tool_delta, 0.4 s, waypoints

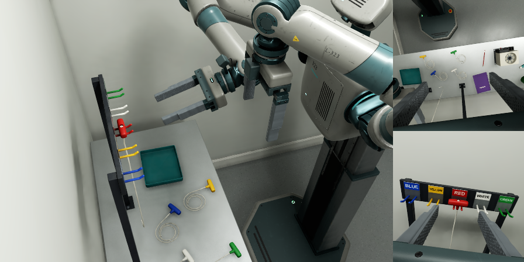R -97 747 766, -92 28 -27, -28 0 96, 83. L 141 635 629, 0 100 0, 28 0 -96, 128. Camera 1453, -1 74 67, 100 1 0

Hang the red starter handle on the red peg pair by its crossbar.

R500500500500500500500 L499499500500500500500
